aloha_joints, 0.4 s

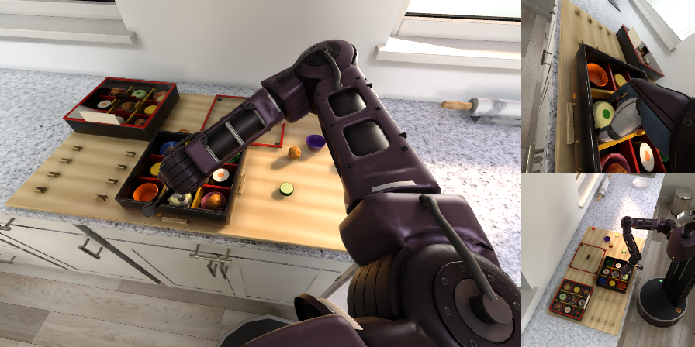R joints 96 32 -115 121 43 -66 95, 470 -31 955, 0 0 -100, 98 19 0, 36, tips 13 6 105, 13 72 106, 6 37 58, -8 34 51, -18 33 46. Torso joints 704. Base. Camera 115 -41 1419, 53 -32 -79, -52 -85 0
[1.676, 0.553, -2.011, 2.112, 0.743, -1.157, 1.653, 0.45, 0.013, 0.006, 0.105, 0.013, 0.072, 0.106, 0.006, 0.037, 0.058, -0.008, 0.034, 0.051, -0.018, 0.033, 0.046, 0.704, 0.000, 0.000, 0.000]

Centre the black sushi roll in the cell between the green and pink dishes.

[1.729, 0.567, -1.981, 2.135, 0.815, -1.174, 1.624, 0.46, 0.013, 0.005, 0.105, 0.013, 0.073, 0.106, 0.006, 0.037, 0.062, -0.008, 0.034, 0.054, -0.018, 0.033, 0.047, 0.704, 0.000, 0.000, 0.000]
